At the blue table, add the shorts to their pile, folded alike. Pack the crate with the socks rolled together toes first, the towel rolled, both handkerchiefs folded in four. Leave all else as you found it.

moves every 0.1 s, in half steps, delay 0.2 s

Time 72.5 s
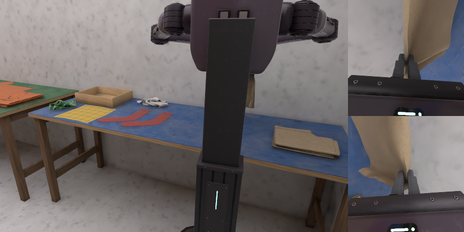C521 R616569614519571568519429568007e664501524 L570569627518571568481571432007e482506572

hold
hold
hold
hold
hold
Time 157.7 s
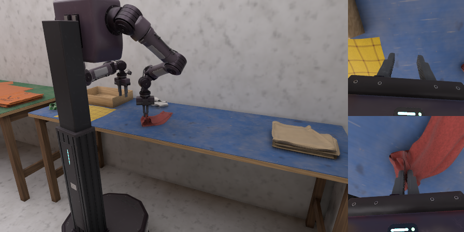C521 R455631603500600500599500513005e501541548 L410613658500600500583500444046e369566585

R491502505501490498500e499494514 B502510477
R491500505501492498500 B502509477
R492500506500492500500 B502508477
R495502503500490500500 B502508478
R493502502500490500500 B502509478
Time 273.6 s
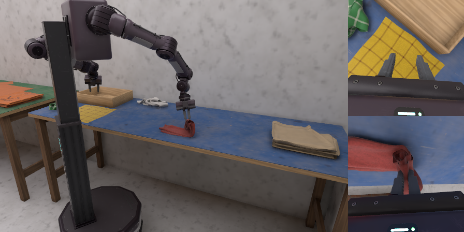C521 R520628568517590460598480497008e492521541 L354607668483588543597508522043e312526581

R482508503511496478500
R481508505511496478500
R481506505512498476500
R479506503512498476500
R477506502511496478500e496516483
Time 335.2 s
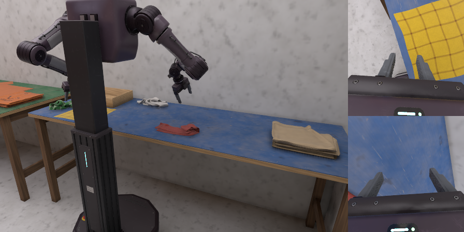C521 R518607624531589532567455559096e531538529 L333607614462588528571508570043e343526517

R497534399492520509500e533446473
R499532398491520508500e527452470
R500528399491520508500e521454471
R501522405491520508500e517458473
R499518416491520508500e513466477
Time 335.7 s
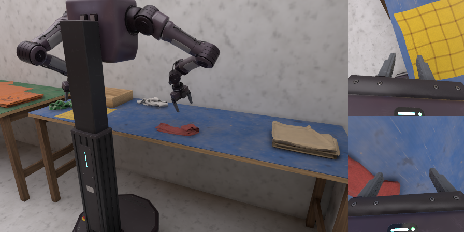C521 R517616597529593522580464548096e539524520 L333607614462588528571508570043e343526517

R497514428492516506500e510472482
R497510443493514505500e507478485
R499508460495510503500e503486490
R499506479
R498502493499502502500
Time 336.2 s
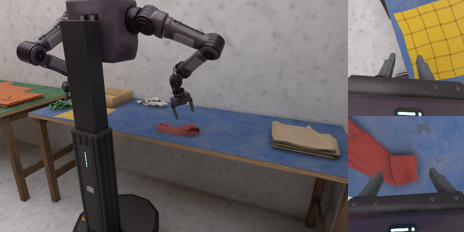C521 R517620577526596511589472536096e542517515 L333607614462588528571508570043e343525517

hold
R500502500
R500502500
R500504500500500500492
R501514498499500502500
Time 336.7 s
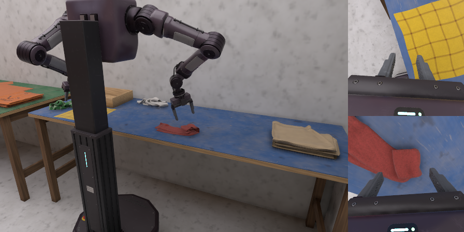C521 R517620575525596510589473535096e542516515 L333607614462588528571508570043e343526517

R503528497498500506476
R504540495497498510500
R504546495495498512482
R505546497495500512500
R504542498495500512495
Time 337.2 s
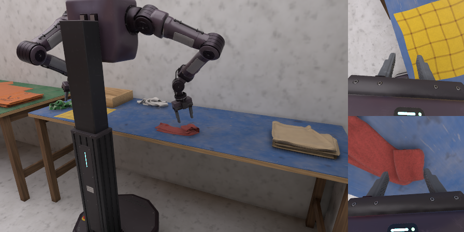C521 R518628575519598507591480537058e541518516 L333607614462588528571508570043e343526517

R501538498498500509500
R500534500499500504500
R498528499
R497524500
R500518500
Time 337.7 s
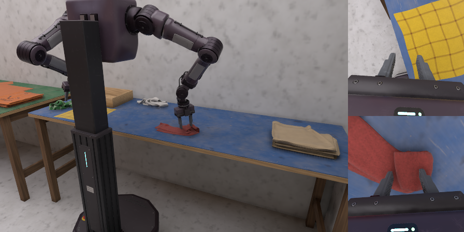C521 R518638574512599505592487537053e540522518 L333607614462588528571508570043e344525517

R500512500
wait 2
R498502499
hold
R498502499500500500497
R503502500501500498500
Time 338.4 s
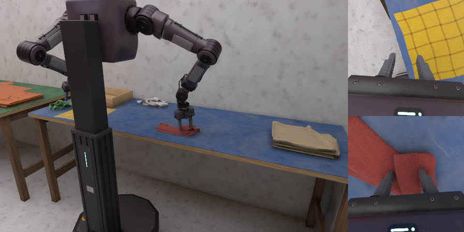C521 R518640575513599505592486537053e539524518 L333607614462588528571508570043e343526517

R509502502502500494500
R510502503502500491500
R509502505504500493500
R509502505505500488497
R509502502507500485500
R506502502507500485497
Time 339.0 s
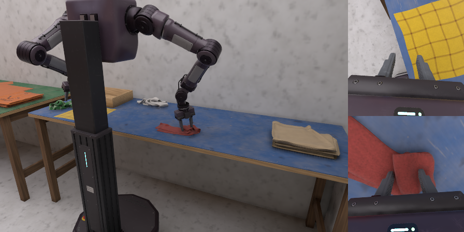C521 R521640575519598508591480537047e539524518 L333607614462588528571508570043e343526517

R507500504506500484500
R505502504506500484497
R506504502506500487500
R504502501505500491497
hold
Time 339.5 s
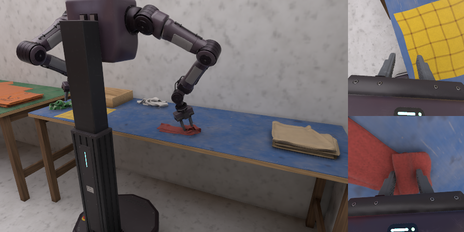C521 R522639576532594513587466535041e538525518 L333607614462588528571508570043e343525517

R503504500501500498497
R503502500500500500500
R502502501500500500497
R500502500
R500500500499500502497
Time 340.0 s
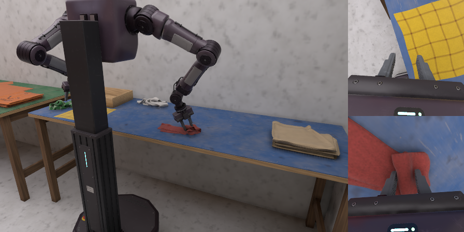C521 R523639576534593514586463535032e538525517 L333607614462588528571508570043e343526517

R500500500
R500502500500500500497
hold
R497502500500500500497
hold
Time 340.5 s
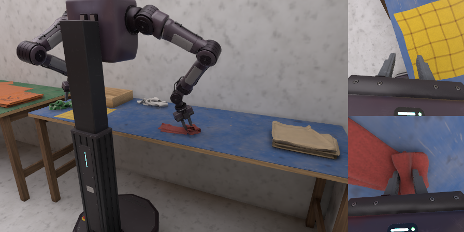C521 R523639576534593513586464535027e539525517 L333607614462588528571508570043e343525517

R500500500500500500497
hold
R500502500500500500497
hold
R498502499500500500497
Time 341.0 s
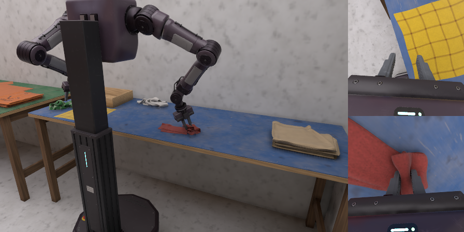C521 R523639576534593513586464535018e539525517 L333607614462588528571508570043e343525517

hold
R498502499500500500497
hold
R500500500500500500497
R502494501499500504500
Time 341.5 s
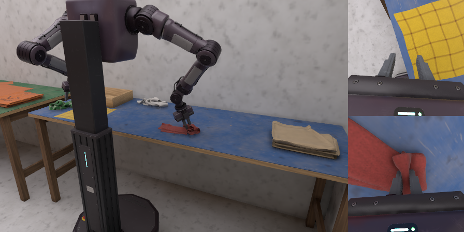C521 R523639576534593513586464535013e539525517 L333607614462588528571508570043e343526517

R506486502497500510497
R512476502494500516500
R516470506492500519500
R521474507491500521500
R522480505491500521497
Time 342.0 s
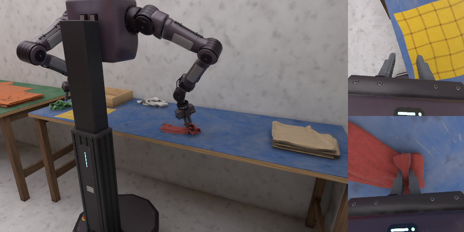C521 R525635577525596511589473536009e540520516 L333607614462588528571508570043e343526517

R526484509491498521500
R528488510491498521500
R532492511491498521500
R534494512491496521500e505496525
R532496511491496521500
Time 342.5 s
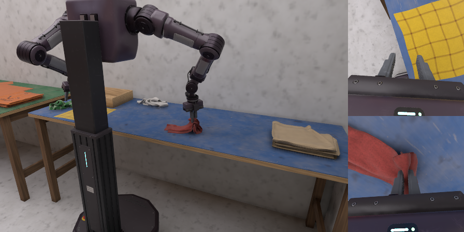C521 R532630579505600502592494539008e542518518 L333607614462588528571508570043e343525517

R530498511492498519500
R528504510492498516500
R528510510492498516500
R526518509492498516500
R525524508492498516500
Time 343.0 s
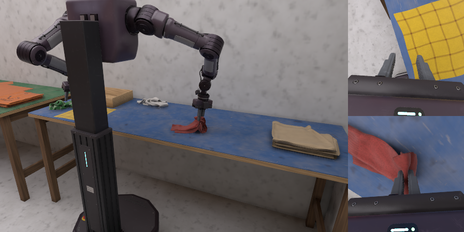C521 R541629582487599494590514541008e542520528 L333607614462588528571508570043e343526517

R525530508493498515500
R522532508493496515500
R519530505493498512500
R515522504496500507500
R507512501
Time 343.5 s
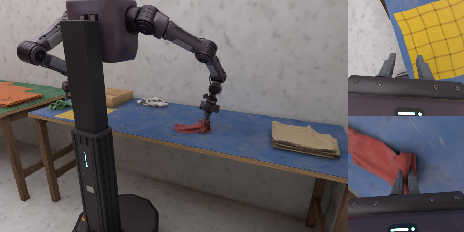C521 R548636585472595486585531541008e535527547 L333607614462588528571508570043e343526517

R503504500
hold
hold
hold
hold
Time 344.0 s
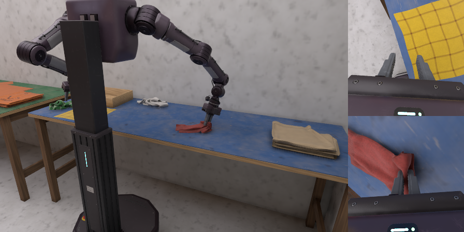C521 R549638585470594485585534541008e533528551 L333607614462588528571508570043e343526517

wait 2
R501502498
R503504500500500500505
R504504501501498498500
R506504502501498496510
R507504501501500496500
R506502502503500497516
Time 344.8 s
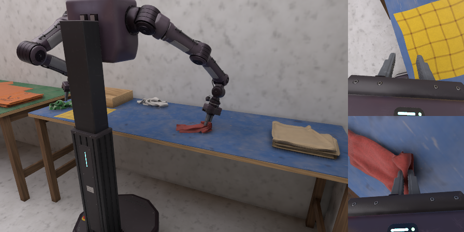C521 R550639586471595486585533542008e533528551 L333607614462588528571508570043e343526517

R504502501503500497500
R503502503503500497505
R504502501501500496500
R504502501501500496506
R503502503503500497500
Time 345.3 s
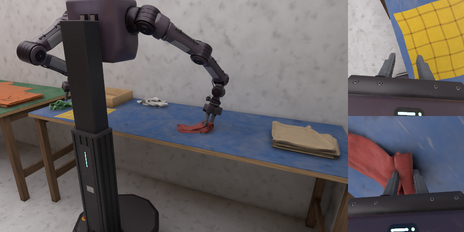C521 R552639586474596487586529542029e534528550 L333607614462588528571508570043e343526517

R502502501503500497506
R500502500501500496500
R501502498501500496505
R501500498503502497500
R498496499504504495505
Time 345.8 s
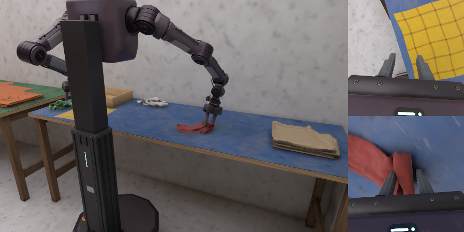C521 R553639587477597488587525542046e535527547 L333607614462588528571508570043e343526517

R498484499502504494500
R500474500502506494504
R500468500504508493500
R498466499504508493505
R494468498504510493500
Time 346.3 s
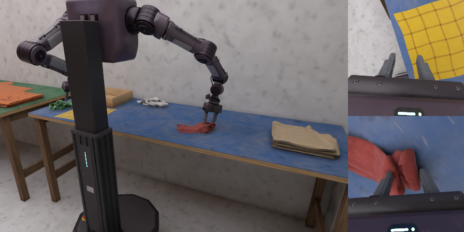C521 R553635587482598492590520539055e539524538 L333607614462588528571508570043e343526517

R490474497503514490504
R484476494503516487500
R477476494505518488504
R469478490505518488500
R465480489505516488500
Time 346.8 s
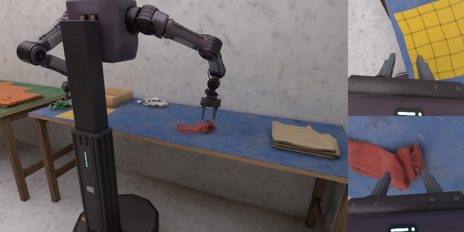C521 R551627586491600497596509528068e542519526 L333607614462588528571508570043e343526517

R469484490503512490500
R478490492501510493500
R487496497
R496500499500502500503
hold
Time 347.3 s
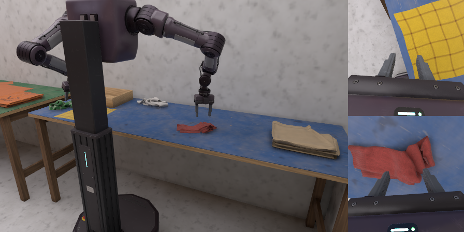C521 R543622584500600500599500516068e543516520 L333607614462588528571508570043e343526517

hold
hold
hold
hold
R515506507500496500494
R534510515500492500484
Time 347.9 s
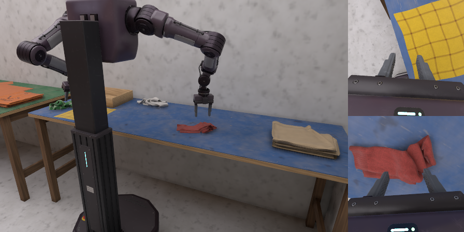C521 R543622584500600500599500515071e543516520 L333607614462588528571508570043e343526517

R552516525500486500500
R563520531500484500473
R564522529501482498500
R556524526501482498474
R547524521501482498500
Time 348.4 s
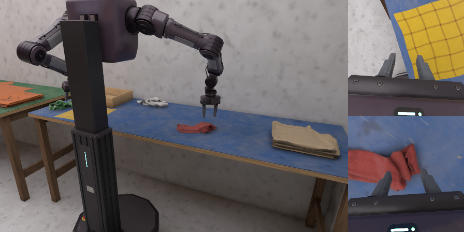C521 R558626591500600500596500528045e542519529 L333607614462588528571508570043e343526517

R539524519501484498490
R528526513498484499500
R516528508498484499500
R509530505501488498500
R501534498
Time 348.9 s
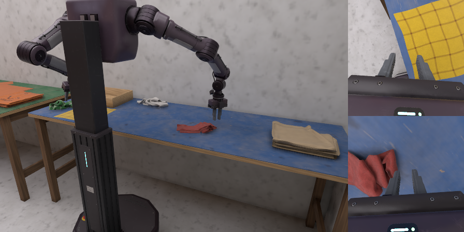C521 R567633595500600500590500543024e539524541 L333607614462588528571508570043e343526517

R497536497
R497534497500500500500
R494524498497500503500
R491512495496500505500
R484502492495500509500
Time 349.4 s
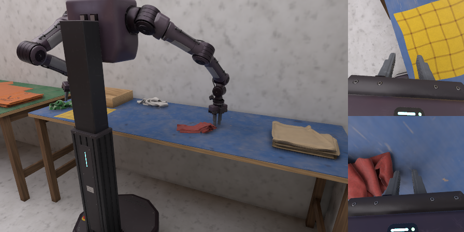C521 R567642595499600499589501545024e535528546 L333607614462588528571508570043e343526517

R477498487494500513500
R476496488493500515500
R479492491493500515500
R479488491492500516500
R480486489492500516506
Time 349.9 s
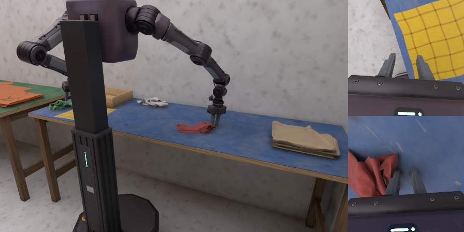C521 R562641592487599494588514545024e532529552 L333607614462588528571508570043e343526517

R482488490492500516500e468498561
R485490493493500512500e463502560
R490488500494500511511
R484496494495500512500
R482502488493500512500e500496503
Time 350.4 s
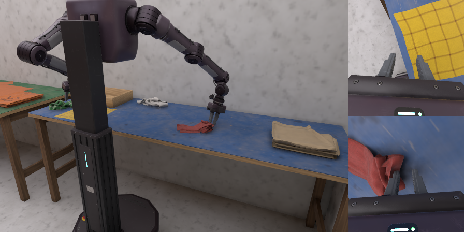C521 R558638591474596487585529543035e524529566 L333607614462588528571508570043e343526517

R484512484494500511500e499502502
R492512491498500506503e489510504
R497512497499500502500e490510502
R500510500e500502500
R498506499
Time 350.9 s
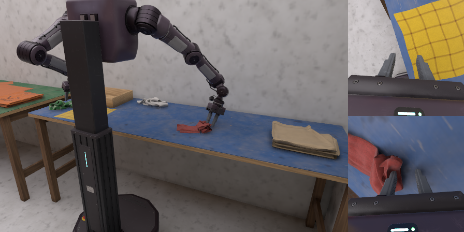C521 R555639589467593483583537542038e523531567 L333607614462588528571508570043e343526517

hold
hold
hold
R500498500501500498500
R500496497504500495500
R499492492502502494500
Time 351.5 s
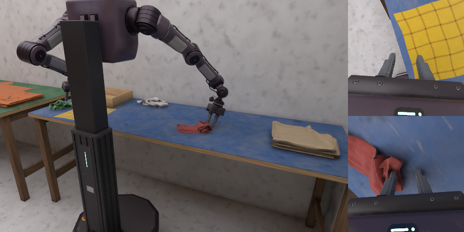C521 R555640589467593483583537542038e524530566 L333607614462588528571508570043e343526517

R501478498503500490503
R503466505506498489503
R505462507507498488504
R497466500505502488500
R494462498506508489505
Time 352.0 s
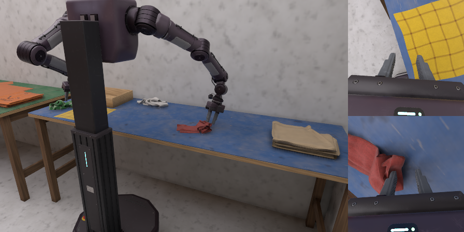C521 R556634589475596487585528543038e537521552 L333607614462588528571508570043e343526517

R485456493507512488500
R476452485507514485503
R467462483506516487500
R462476484505514488500
R461490488504512493500
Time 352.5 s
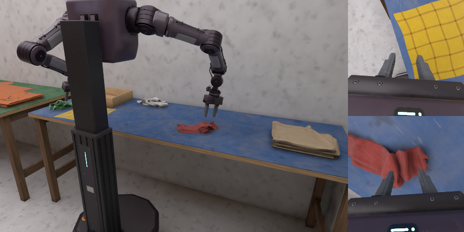C521 R553622587487599495592514536050e544512531 L333607614462588528571508570043e343526517

R458500488501512496503
R453504487501512496500
R450504492501510496500
R445508491501510496500
R440510492501512496503
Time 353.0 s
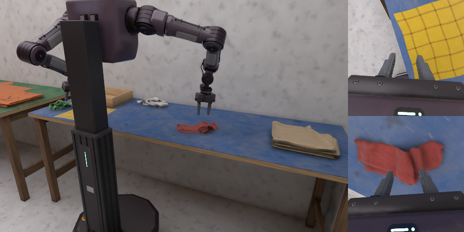C521 R541620584494600498597507525053e545510524 L333607614462588528571508570043e343526517

R437514492501512496500
R433518494501510496500e498508509
R427522494501510496500
R427524497501510496500
R436524496501508498500
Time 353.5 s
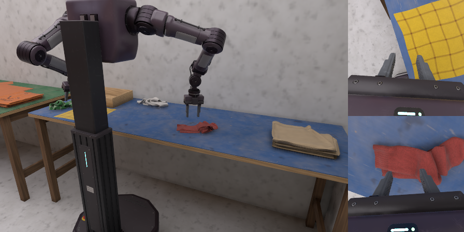C521 R524624582498600499599502515056e544513525 L333607614462588528571508570043e343526517

R454518499501506498503
R476512498
hold
hold
hold
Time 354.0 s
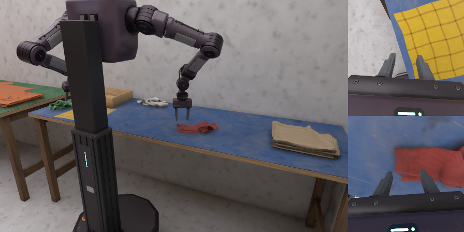C521 R512628582500600500600500509059e543517528 L333607614462588528571508570043e343526517

hold
hold
R498516499500500497500
R498534499501500496497
R496548499501500493500
R497552500502500491500
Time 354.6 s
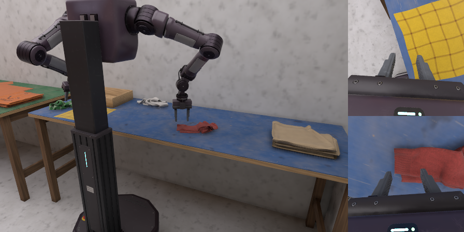C521 R512632582501600500600499509059e542519529 L333607614462588528571508570043e343526517

R498546499501500493500
R500534500501500496500
R497522500
R498512499501500498500
hold
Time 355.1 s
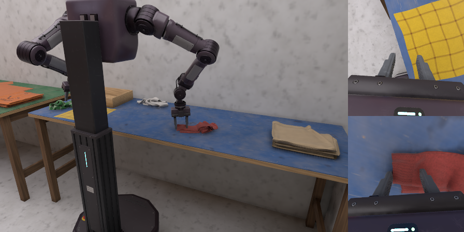C521 R512642582506600501599494509056e539525532 L333607614462588528571508570043e343526517

R498508499
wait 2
R498508499498500499492
hold
R498506499
hold
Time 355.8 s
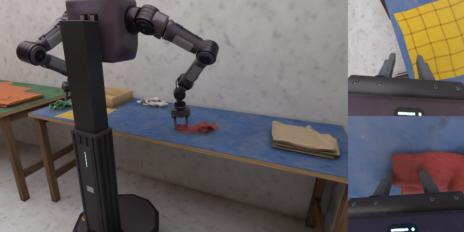C521 R512642582507600500599493509055e539525532 L333607614462588528571508570043e343526517

R498506499501502498500
hold
R501506498
R500506500500500500492
R498506499
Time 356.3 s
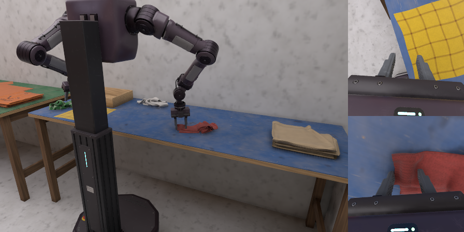C521 R511642582507600501599493508047e539525532 L333607614462588528571508570043e343526517

hold
hold
R498506499501500498492
hold
R498506499500500500500
hold
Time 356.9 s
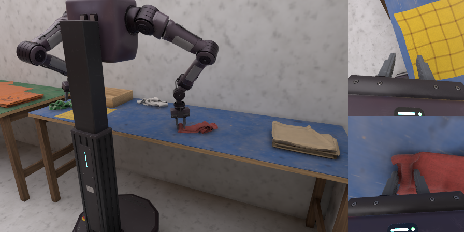C521 R511642582507600501599493508031e539525532 L333607614462588528571508570043e343526517

hold
R498506499500500500492
hold
R497506497
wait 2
R497506497500500500492
hold
